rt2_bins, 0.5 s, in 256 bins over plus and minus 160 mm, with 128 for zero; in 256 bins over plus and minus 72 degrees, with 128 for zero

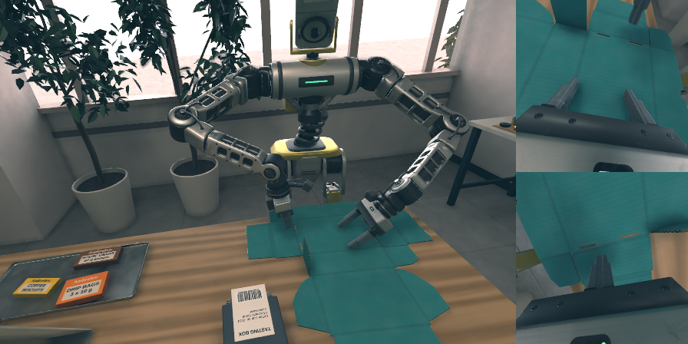R 366 -133 43, 0 20 -98, 100 1 0, 0. L 406 43 18, 1 -74 -67, -100 -1 0, 83. Base. Camera 1007 -224 584, -88 1 -48, 4 100 -6

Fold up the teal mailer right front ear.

0 46 65 116 159 128 127 255 128 128 128 128 128 128 64 128 128 128
